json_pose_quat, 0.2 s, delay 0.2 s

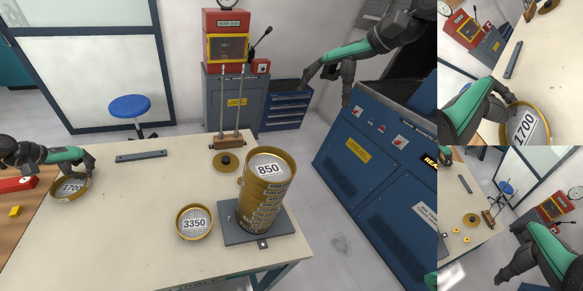R 514 -367 1108, -1 -1 -100, 87 48 -1, 96, tips 15 -12 123, 24 105 124, 6 106 125, -10 40 66, -21 39 60. L 594 347 828, 1 -2 -100, -71 70 -2, 8, tips 15 -33 124, 24 -52 126, 6 -60 125, -10 -40 66, -22 -39 60. Base. Camera 132 -16 1321, 72 -15 -67, -18 -98 2
{"right": {"position": [0.514, -0.367, 1.108], "rotation": [0.003, -0.507, -0.862, 0.005], "gripper": 0.096, "thumb": [0.015, -0.012, 0.123], "index": [0.024, 0.105, 0.124], "middle": [0.006, 0.106, 0.125], "ring": [-0.010, 0.040, 0.066], "little": [-0.021, 0.039, 0.060]}, "left": {"position": [0.594, 0.347, 0.828], "rotation": [0.003, -0.384, 0.923, -0.011], "gripper": 0.008, "thumb": [0.015, -0.033, 0.124], "index": [0.024, -0.052, 0.126], "middle": [0.006, -0.060, 0.125], "ring": [-0.010, -0.040, 0.066], "little": [-0.022, -0.039, 0.060]}, "base": [0.000, 0.000, 0.000]}

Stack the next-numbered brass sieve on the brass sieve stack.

{"right": {"middle": [0.005, 0.106, 0.125], "ring": [-0.010, 0.041, 0.066], "little": [-0.021, 0.038, 0.061]}, "left": {"gripper": 0.000, "thumb": [0.017, -0.052, 0.118], "index": [0.021, -0.045, 0.122], "middle": [0.006, -0.050, 0.121], "ring": [-0.010, -0.040, 0.062], "little": [-0.020, -0.040, 0.056]}}
